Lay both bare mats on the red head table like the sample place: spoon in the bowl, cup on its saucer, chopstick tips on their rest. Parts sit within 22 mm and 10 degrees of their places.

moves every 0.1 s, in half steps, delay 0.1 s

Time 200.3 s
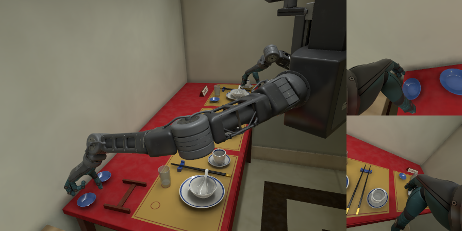C526 R599627580500600501440500580096t515488623i521606624m504606625r487607622e695620563 L395653417499600501599500515086t515504625i523403625m507404625r490460566e499584381

hold
hold
L491512498
L483528499
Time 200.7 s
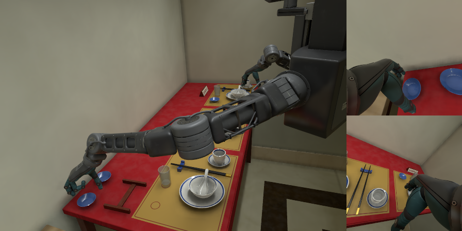C526 R599627580500600500440500580096t515488623i521606624m504606625r487607622e695620563 L395653417499600500599501515086t515504625i523403625m507404625r490460566e499584381

L481550499
L485560498
L493554496
L497536497
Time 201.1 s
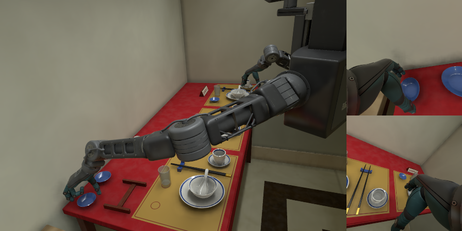C526 R599627580500600501440500580096t515488623i521606624m504606625r487607622e695620563 L392661417500600500599500515086t515504625i523403625m507404625r490460566e497589386

L498516501
L498506501
hold
hold
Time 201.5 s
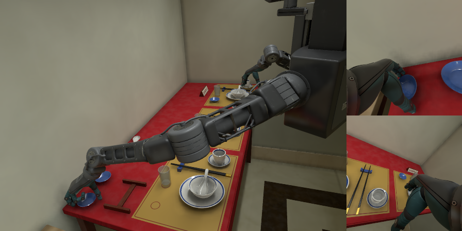C526 R599627580500600500440500580096t515488623i521606624m504606625r487607622e695620563 L391666417499600500599501515086t515504625i523403625m507404625r490460566e496591388

hold
L500502500t500497500i500506500m500505500
hold
Lt500497500i500506500m500505500
Lt500497500i500506500m500505500
Li500506500m500505500
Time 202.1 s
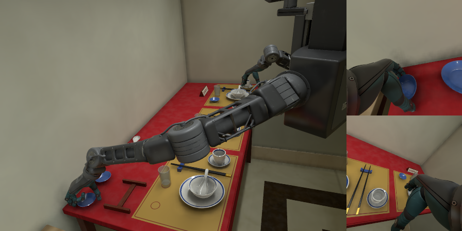C526 R599627580500600500440500580096t515488623i521606624m504606625r487607622e695620563 L391666417499600500599501515077t515501625i523409625m506408625r490460566e496591388

Lt500497500i500506500m500505500
Li500506500m500505500
Lt500497500i500505501m500505500
Li500505500m500505499
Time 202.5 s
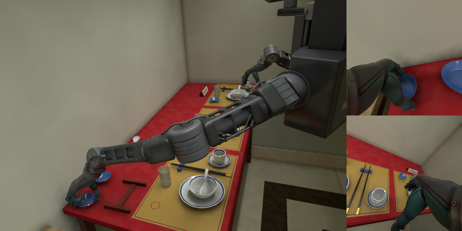C526 R599627580500600500440500580096t515488623i521606624m504606625r487607622e695620563 L391666417499600500599501515067t515497625i523416625m506414625r490460566e496591388

L500498500t500501500i501500500m500505500
L500486500t500503500i500499500m500505500
L500470500i500499500m500505501
L502452499t500499500i500501500m500500499
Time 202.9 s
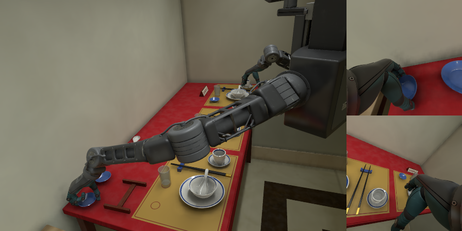C526 R599627580500600500440500580096t515488623i521606624m504606625r487607622e695620563 L391666417499600500599501515064t515498625i524419625m506419625r490460566e496591387

L506446500t500492500i500504499m500500499r500500499
L514458498t501487500i500506499m500502499r500500497
L518476497500498500500m500504499
L514492498t500489500i499507500m500507499r500500497
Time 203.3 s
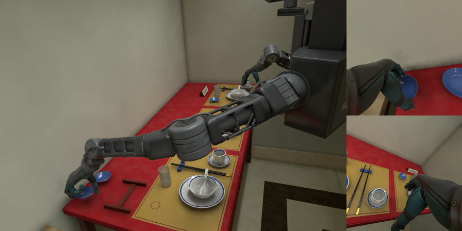C526 R599627580500600500440500580096t515488623i521606624m504606625r487607622e695620563 L393657417499600500599501515061t515496625i524419625m506420625r490460565e498586384

Li499508500r500500497
hold
Lr500500497
hold
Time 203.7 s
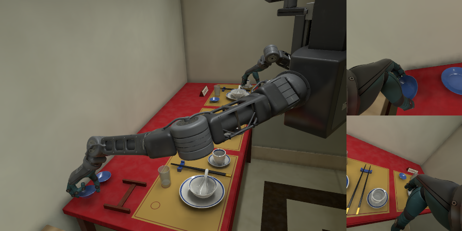C526 R599627580500600500440500580096t515488623i521606624m504606625r487607622e695620563 L394656417499600500599501516060t515496624i524420625m506422625r490459561e498585382

L508498498t501488500r500499497
L524496497500498500500
L550494492500494500500
L578492488500490500500r500499498
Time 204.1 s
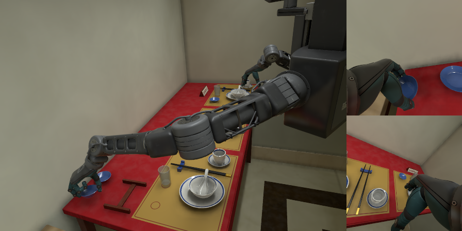C526 R599627580500600501440500580096t515488623i521606624m504606625r487607622e695620563 L397655416499600500599501516060t515496624i524420625m506422625r490459558e499583380

L599490484500488500500e546438441
L610490485501488498500
L615494486501488498500
L616496483499488498500
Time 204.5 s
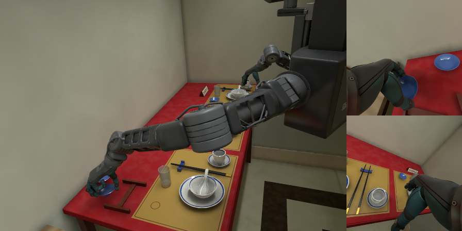C526 R599627580500600500440500580096t515488623i521606624m504606625r487607622e695620563 L417653414499600501597501524060t515496624i524420625m506422625r490458556e507572370

L616502483499488498500
L616506483499486498500
L614512484501486498500
L610518485500488500500
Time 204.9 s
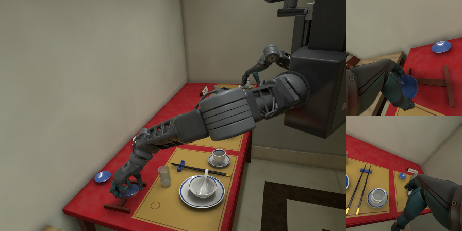C526 R599627580500600500440500580096t515488623i521606624m504606625r487607622e695620563 L440654411499600501595501533060t515496624i524420625m506422625r490458556e517561363

L596524487499490498500
L576528491499492498500e520494488
L546536493
L522546496
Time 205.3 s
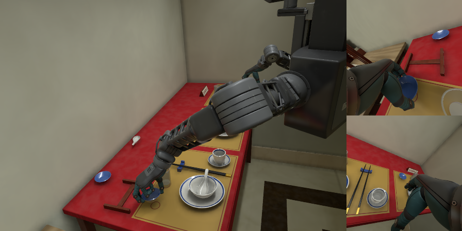C526 R599627580500600500440500580096t515488623i521606624m504606625r487607622e695620563 L458659408499600501592500539060t515496624i524420625m506422625r490458556e524556359

L506544498
L500532500
L498516501
hold
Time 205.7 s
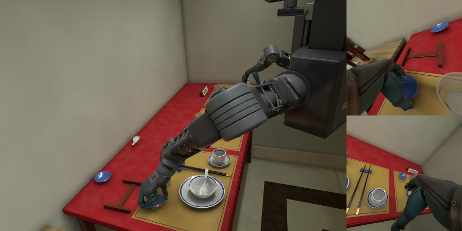C526 R599627580500600500440500580096t515488623i521606624m504606625r487607622e695620563 L459666408500600501592500539060t515495624i524420625m506422625r490458556e521559360

hold
hold
Lt500494501i500503500m500503500
L500500500498498499500t500501500i500501500m500501500
Lt500502500i500498500m500498500
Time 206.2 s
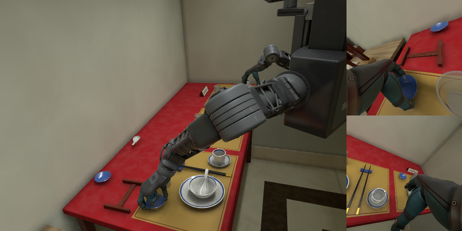C526 R599627580500600500440500580096t515488623i521606624m504606625r487607622e695620563 L459667408500600501592500539059t515496624i524421625m506422625r490458556e521559360

L500496500501500502500t500503500i500496500m500496500
L500482500t500509500i500484500m500484500r500501502
L500466500t500511500i500483500m500482500r500501505
L495452504502500499500t500506500i500488500m500487500r500501506
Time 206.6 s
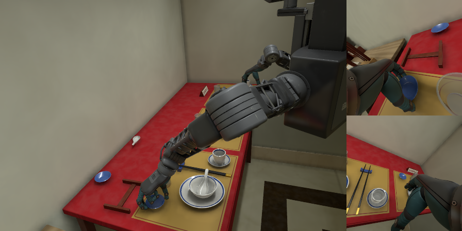C526 R599627580500600500440500580096t515488623i521606624m504606625r487607622e695620563 L459665408499600500592501539078t515503625i524410626m507412626r490458557e521559360

L486444508t500498500r500501506
L462450526t500495500r500501505
L438460545i500501500
L416472562r500500502
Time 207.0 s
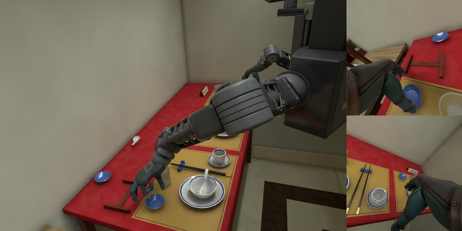C526 R599627580500600500440500580096t515488623i521606624m504606625r487607622e695620563 L456656410499600501592500539087t515504625i524403626m507403625r490460564e524556359

L405478567
L403486567r500500501
L403492567
L401498568
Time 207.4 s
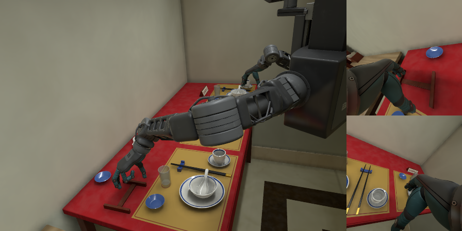C526 R599627580500600501440500580096t515488623i521606624m504606625r487607622e695620563 L438651422500600501592500539085t515503624i524404626m507403625r490460566e513566366

L401502568
L401506568
L405508567
L412510563
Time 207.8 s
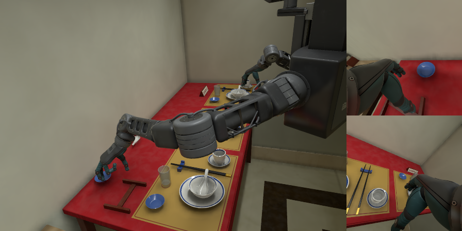C526 R599627580500600501440500580096t515488623i521606624m504606625r487607622e695620563 L416651437500600501592499540085t515503624i524404626m507403625r490460566e500581378

L424510553
L444508537
L465506523
L484502509
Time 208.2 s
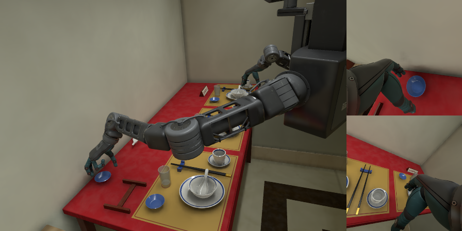C526 R599627580500600501440500580096t515488623i521606624m504606625r487607622e695620563 L404653447500600501592499540085t515503624i524404626m507403625r490460566e494593395

L494502502
hold
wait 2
L493512504e498500509
L488528508e495508520
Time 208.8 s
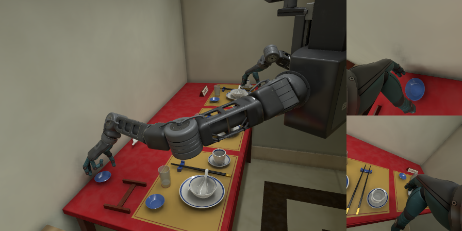C526 R599627580500600500440500580096t515488623i521606624m504606625r487607622e695620563 L401654448499600501592500540085t515503624i524404626m507403625r490460566e493594397

L484548511e492518531
L488560508
L493554504
L498538501
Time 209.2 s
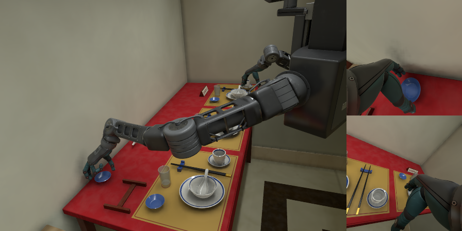C526 R599627580500600501440500580096t515488623i521606624m504606625r487607622e695620563 L399660449499600501592500540085t515503624i524404626m507403625r490460566e492597402

L499518498
hold
hold
hold
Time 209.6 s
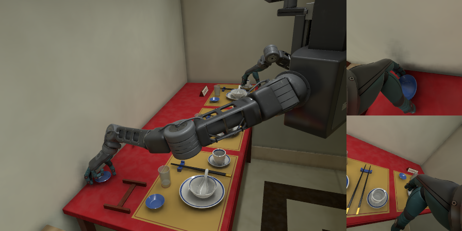C526 R599627580500600501440500580096t515488623i521606624m504606625r487607622e695620563 L398667449499600501592500540085t515503624i524404626m507403625r490460566e492599404

L500502500t500495500i500504500m500505500
hold
Lt500495500m500505500
Lt500495500i500503500m500505500
Lt500495500i500504500m500505500
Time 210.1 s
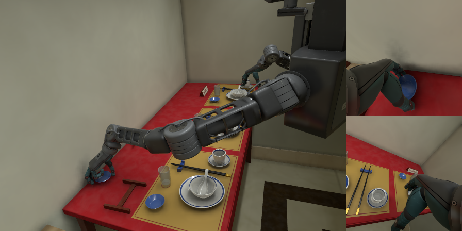C526 R599627580500600500440500580096t515488623i521606624m504606625r487607622e695620563 L398667449499600501592500540075t515498624i524407626m506408625r490460566e492599404

Lt500495500m500505500
Lt500495500i500504500m500505500
Lt500495500i500503500m500505500
Lt500495500i500504500m500505500
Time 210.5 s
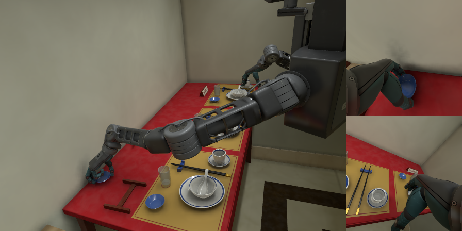C526 R599627580500600500440500580096t515488623i521606624m504606625r487607622e695620563 L398667449499600501592500540064t515492624i524412626m506415625r490460566e492599404

L500498500t500501500i500504500m500501500
L500484500t500501500i500504500
L501468502t500495500i499500500m500502500
L503452503t501489500i499500500m500504499r500500498
L508448506500502500500t501485499i500502500m500506499r500500497
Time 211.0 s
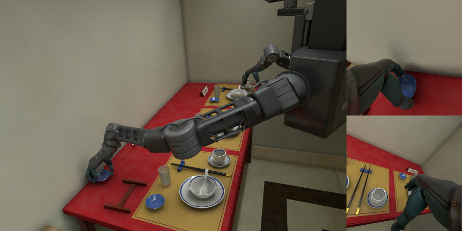C526 R599627580500600500440500580096t515488623i521606624m504606625r487607622e695620563 L399664449499600501592500540062t515492624i524415626m506416626r490460566e492598403

L512458507t501488499i500505500
L515476510499504498500t500489499i500507500m500508499r500500497
L513492509r500500497
hold
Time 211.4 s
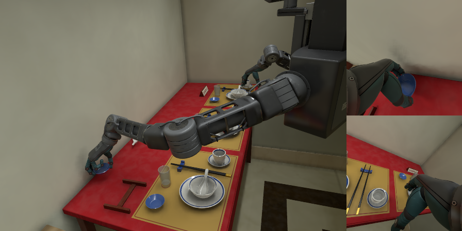C526 R599627580500600500440500580096t515488623i521606624m504606625r487607622e695620563 L401656451499600501592500538058t515488624i524414626m506416625r490460563e492595400

Lr500500497
hold
Li499505500r500499497
L507498504500502500500
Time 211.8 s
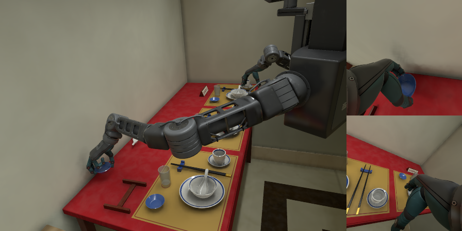C526 R599627580500600500440500580096t515488623i521606624m504606625r487607622e695620563 L402656451500600501593500538058t515489624i524415626m506417625r490460559e492595400

L520496513500504500500
L542494530500510500500r500499499
L565494546500514500500
L585492557500518500500
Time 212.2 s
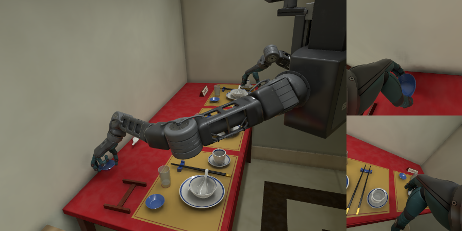C526 R599627580500600500440500580096t515488623i521606624m504606625r487607622e695620563 L407655455500600501594500533058t515489624i524415626m506417625r490458557e493594398

L595490562500520500500i500505500r500499499
L597490564500520500500
L598490566500520500500
L596494566499520498500e499492498
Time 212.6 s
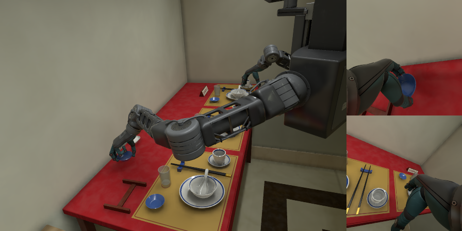C526 R599627580500600500440500580096t515488623i521606624m504606625r487607622e695620563 L426653468499600501598501521058t515489624i524415626m506417625r490457556e494593393

L596496566499520498500e497496505
L596496566499520498500e497508511
L598498566500522500500e496514516
L600500565500522500500
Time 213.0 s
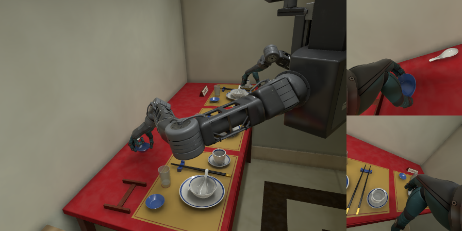C526 R599627580500600500440500580096t515488623i521606624m504606625r487607622e695620563 L445653481500600501600500507058t515489624i524415626m506417625r490457556e494593394

L598500566499520498500
L598502566499520498500
L596502568502520499500
L598506566502522499500
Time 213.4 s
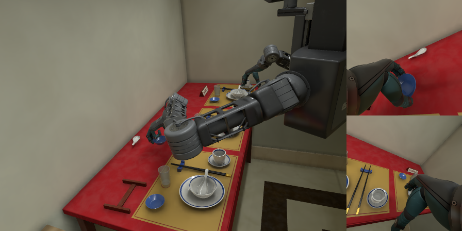C526 R599627580500600501440500580096t515488623i521606624m504606625r487607622e695620563 L465653494500600500600500492058t515489624i524415626m506417625r490457556e493597400

L598508566499522498500
L598512566499522498500e497528561
L596514566500520500500
L593516565500520500500
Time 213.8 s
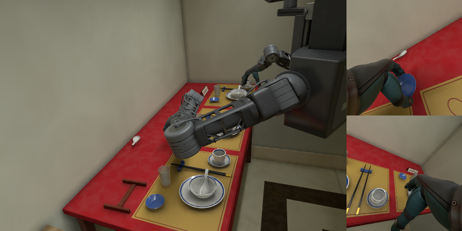C526 R599627580500600501440500580096t515488623i521606624m504606625r487607622e695620563 L485655507501600501597499478058t515489624i524415626m506417625r490457556e492603410

L595520562499520498500
L582520555500518500500
L564522542500514500500
L541530526500508500500
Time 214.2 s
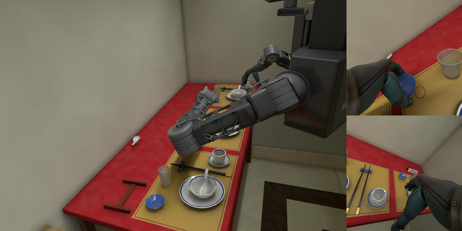C526 R599627580501600501440500580096t515488623i521606624m504606625r487607622e695620563 L502659519500600500594500465058t515489624i524415626m506417625r490457556e493610423

L518542512e506514513
L505544503
L498532501
L500516500
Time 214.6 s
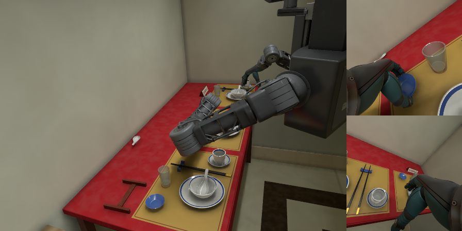C526 R599627580500600500440500580096t515488623i521606624m504606625r487607622e695620563 L506666521501600500593499463058t515489624i524415626m506417625r490457556e495613427

hold
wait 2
L500500500498500501500t500495500i500503500m500503500
Lt500501500i500501500m500501500
L500498500t500502500i500498500m500498500
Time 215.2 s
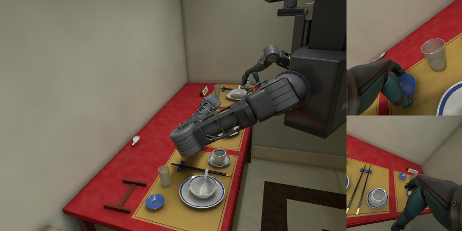C526 R599627580500600500440500580096t515488623i521606624m504606625r487607622e695620563 L506668521501600500593499463058t515489624i524415626m506417626r490457556e495614427

L498494501502500499500t500504500i500495500m500496500
L498486501t500510500i500489500m500488500r500501502
L500476500t500511500i500489500m500489500r500501505
L500460500t500508500i500495500r500501505
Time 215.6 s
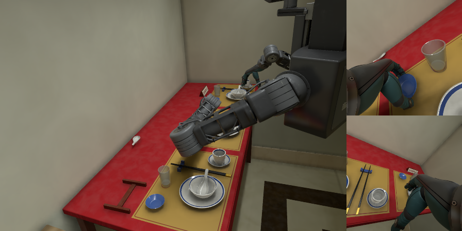C526 R599627580500600500440500580096t515488623i521606624m504606625r487607622e695620563 L506667521501600500593499463069t515494624i524409626m506412626r490457556e495614427

L500452500t500503500m500498499r500501506
L500456500r500501505
L500470500r500501504
hold
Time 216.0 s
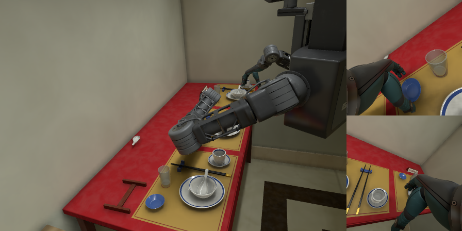C526 R599627580500600500440500580096t515488623i521606624m504606625r487607622e695620563 L506658521501600501593499463083t515502624i524404626m506405625r490459563e494612427

L500496500
Lr500500501
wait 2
L485496500500498500500t500488500i500510499m500512500
L466492499501496502500
